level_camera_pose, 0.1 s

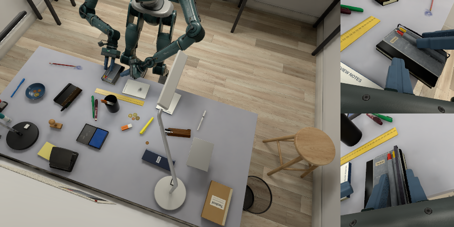R -334 1079 799, -19 57 -80, -90 22 37, 32. L -240 1071 751, -86 50 -9, -10 1 99, 0. Base. Camera 1111, 5 91 42, 100 -5 0
R416770450481557420410522537032 L440768438414550491490501599000 B500500500

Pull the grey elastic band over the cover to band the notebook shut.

R416770450481557420410522537046
